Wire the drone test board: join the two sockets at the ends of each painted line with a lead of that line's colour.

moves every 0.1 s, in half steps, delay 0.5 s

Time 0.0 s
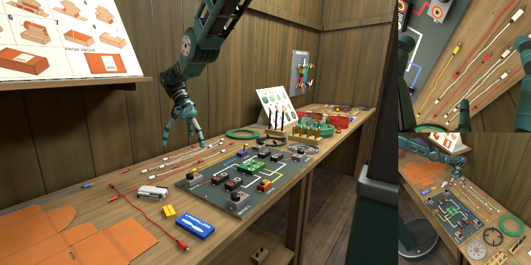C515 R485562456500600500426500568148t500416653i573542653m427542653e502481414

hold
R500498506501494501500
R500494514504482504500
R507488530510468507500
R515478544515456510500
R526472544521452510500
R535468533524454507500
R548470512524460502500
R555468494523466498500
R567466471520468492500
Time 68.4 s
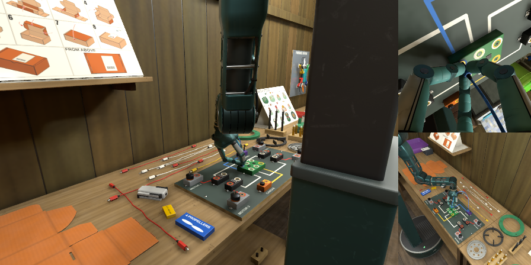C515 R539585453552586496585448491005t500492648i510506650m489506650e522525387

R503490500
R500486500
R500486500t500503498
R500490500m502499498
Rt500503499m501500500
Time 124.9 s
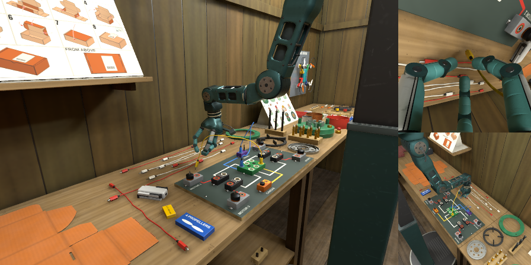C515 R502580472460586468434449445027t500479652i519511653m481511652e560510435

R527448527
R535418535
R532402533
R524392525
R513396515500502500500
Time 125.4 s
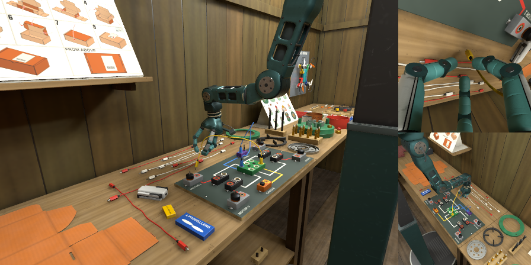C515 R502580472460586468434449445027t500479652i519511653m481511652e560510435

R506424505503510506500
R501454499506520514500
R501468493508532524500
R501464493508544532500
R501466490504552534500
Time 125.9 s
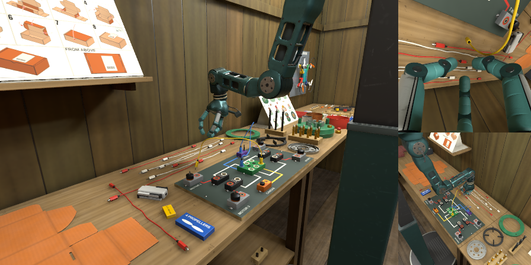C515 R509559479459586469434449445027t500479652i519511653m481511652e562510437

R500470489501554534500m501500500
R497476489497554533500
R497480489491554533500
R497484489486552530500
R495488487483552530500
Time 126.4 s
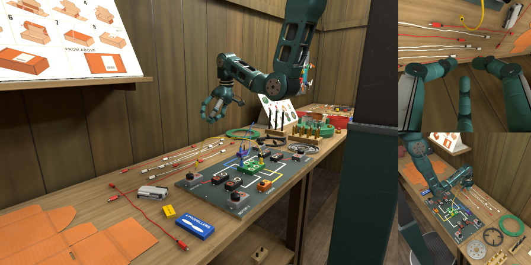C515 R509545479442580484431442457027t500479652i519511653m481511652e568512431

R495490487479552529500
R497492486476550529500
R495494487471550528500
R494496486470548527500
R494498486468548525500
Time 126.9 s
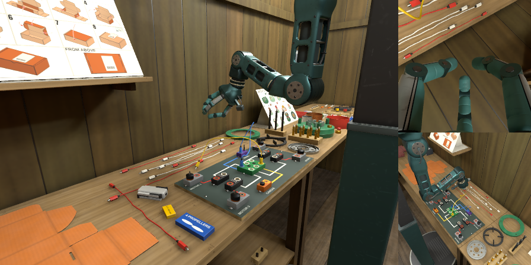C515 R508538477422560515438422492026t500479652i519511653m482511652e578514417

R495500487464546524500
R494502489463546523500
R494504489460544520500
R494506489458544519500
R493506490458542519500
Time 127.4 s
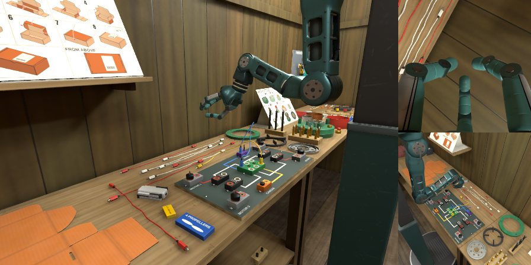C515 R507536475421547540465412533026t500479652i519511653m482511652e586513408

R493508490457542517500
R494510489455542519500
R495512490455542516500
R497514489455540516500
R497514489455540516500
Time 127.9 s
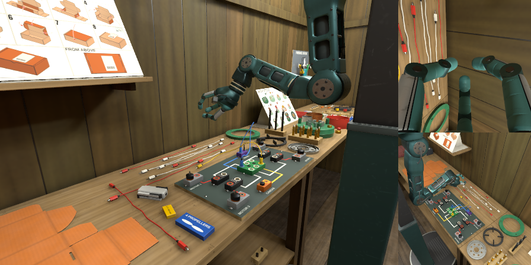C515 R505536472432549554502427568026t500479652i519511653m482511652e589512406

R498518490454540515500
R497520492454540512500
R495522493452540510500
R495524493451538509500
R497526494449538508500
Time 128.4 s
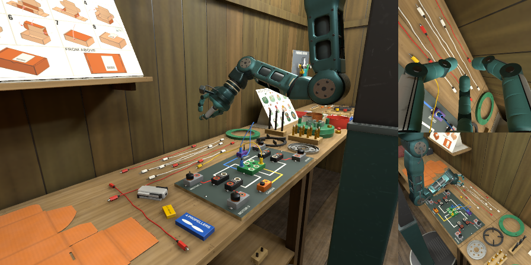C515 R504540469445561556539460583026t500479652i519511653m482511652e590512407

R498528496451538506500
R497532497451538506500
R498536496449538505500
R498540496449536502500
R499546499449536499500
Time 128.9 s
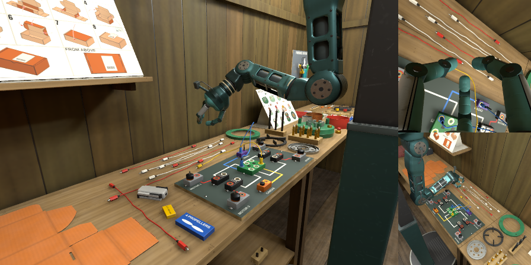C515 R504545467456578544570499571026t500479652i519511653m482511652e588512408

R499550501450534498500
R500544500459528497500
R500534500470522497500
R500518500486512498500
hold
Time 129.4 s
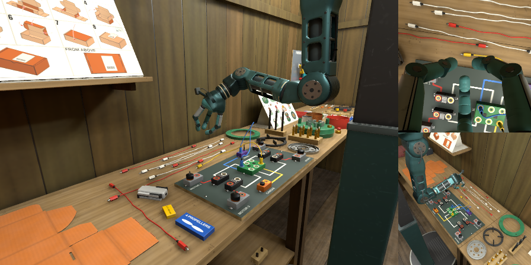C515 R503554465463591519588528538026t500479652i519511653m482511652e584513411

R501500499500500500500
hold
R500498500500498500500t500503500i497499500m502499500
R502486504501490501500t500503499i496498498m504498498
R502474510501480501500t500512495i485491492m515491492
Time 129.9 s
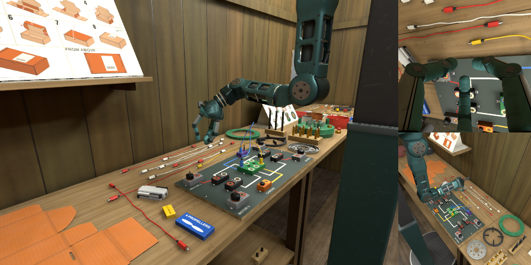C515 R503564464467594497594533507026t500479652i519511653m482511652e580513415

R504480517503466503500t500501500i499500500m501500500
R505496524504456501500t500506498i492495497m507496497
R508518529504450501500t500496503i505503504m494503504
R508534532504448501500t500502499i497498499m503498499
R508550532504448501500t500496502i506503503m495503503
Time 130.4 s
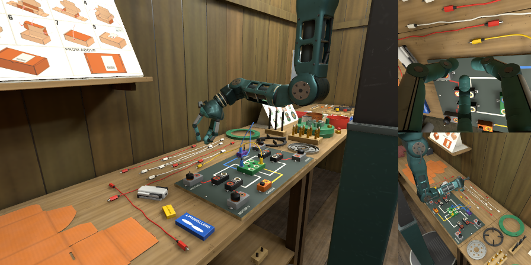C515 R503563464467594497594533509022t500481652i517510652m483510652e580513416

R507558528503452500500
R507564522503456500500
R505562518501462501500
R503552511501472501500
R502538504501484501500
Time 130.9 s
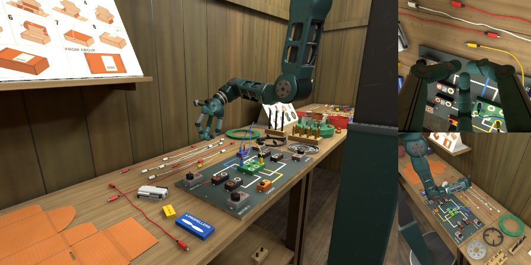C515 R505564470468594488583534544010t500485651i511506651m489507650e572513428

R503522500503492500500
hold
R500500500
hold
R496506499
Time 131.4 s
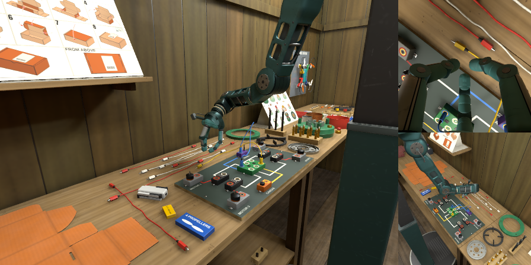C515 R507579475473594479561534571018t500483652i515509652m485508652e563508446

R474532490499502499500
R454556479
R461554480
R483536489
R498522496
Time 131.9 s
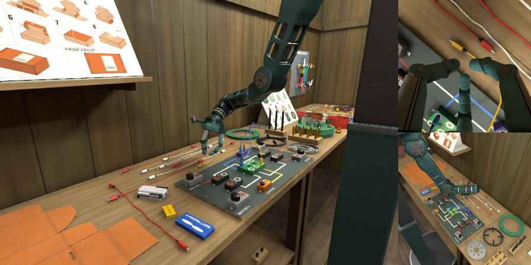C515 R507582475473594479559533574018t500483652i515509652m485509652e562507448

R503512497
R498508496
R494510492
R490510488
R491510486t500501501i498499500m502499500
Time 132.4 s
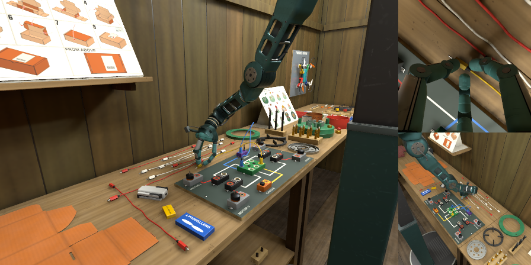C515 R500592472474594478559533573018t500483652i515509652m485509652e554502454

R494508489t500499501i496498500m503498501
R495508490i496498500m498501501
R497508492i496497500
R497508492t500505498i493496496m506496497
R498506490
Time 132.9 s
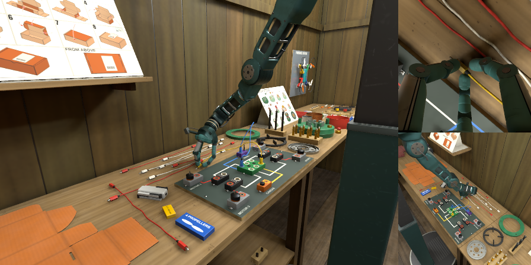C515 R499593471473594478559534573018t500483652i515509652m485508652e552500456

R500502492
R500498494
R501490496
R501476499t500504499i493496496m508495496
R501464499t500505498i492495495m509494495
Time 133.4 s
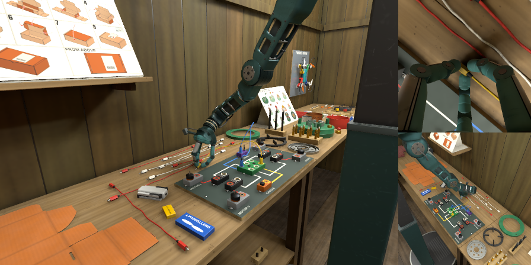C515 R498593470473594479559533573013t500485651i512507653m486508651e552501455

R500456500t500505498i491495495m510494495
R500456500i490494494m511493494
R500470500t500506497i489494493m512492493
Rt500506497i488493493m513492493
Rt500507497i487493493m514491492
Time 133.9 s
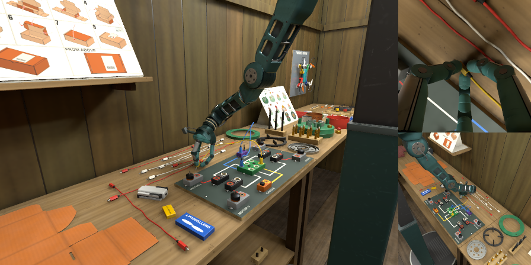C515 R497591469474594478559533573011t500487651i511506652m487507652e554504451

Rt500508496i486493492m515491491
R500498500i485492491m516490490
R500490500506496503500t500509495i484492490m517490489
R500480497512490505500i483491490m518489489
R501470496519484506500t500510495i482491489m519489488
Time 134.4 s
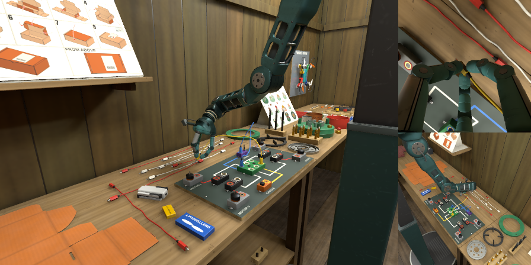C515 R498583469474594479559533573009t500488651i511506651m488507651e558507445

R503462497526482507500t500511494i481490488m520488487
R505458494531484507500i480490487m521488486
R508458491533484509500t500512493i479490486m522487485
R512460487533484506500i478489485m523487484
R516460485534486504500t500513492i477489484m523486483
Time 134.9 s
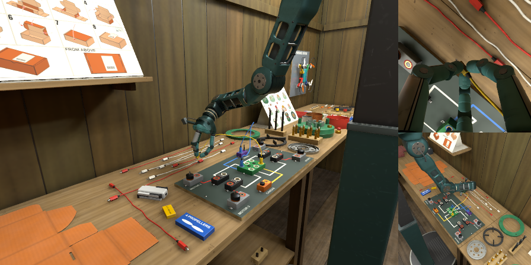C515 R497581469473594481557531576008t500489650i510506651m488507651e559508444

R522460482535486503500t500514492i476488484m524486483
R527458479534486501500i476488483m525486482
R533458473534484499500t500515491i475488482m526485480
R536460470532484497500t500516490i474487481m527485479
R532468475527488498500i473487480m528484478
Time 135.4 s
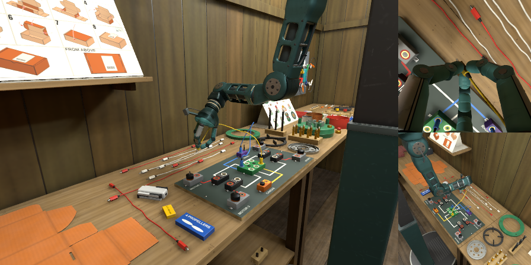C515 R499570468468595502543512590007t500489650i510506651m489507651e567512432

R525476482518492498500t499517489i472487479
R514488491510496498500t499518489i471486478m529483476
R506496497i471486478m530483476
Rt499519488i470486476m531483474
Ri469485475m532482473
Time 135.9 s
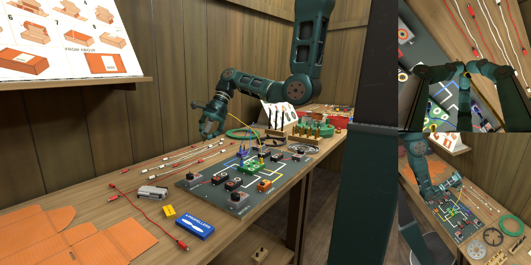C515 R506560463466590526530484594007t500490650i510506651m489506651e578514418

Rt499520487i468485474m532482472
Ri468485473m533481471 B497500500
Rt499521486i467484472m534481470 B488500500
Rt499522485i466484471m534481469 B473500500
Ri466484470m535480468 B458500500
